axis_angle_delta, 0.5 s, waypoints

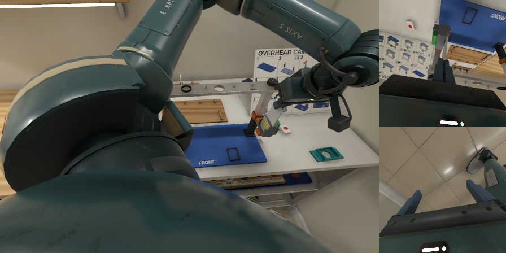R 137 -355 430, 0 -1 -100, -66 76 -1, 110. L 453 231 1041, 24 46 -85, -90 44 -1, 3. Base. Head 60 49. Camera 68 68 1326, 33 57 -75, 87 -50 0

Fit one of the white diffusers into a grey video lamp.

right position: 0.0 0.0 0.0; rotation: 0.34 0.39 -0.86 0.1
left position: 0.1 1.0 -1.5; rotation: 0.81 -0.58 -0.10 5.2; gripper: 0.0
base: 0.0 0.0 0.0
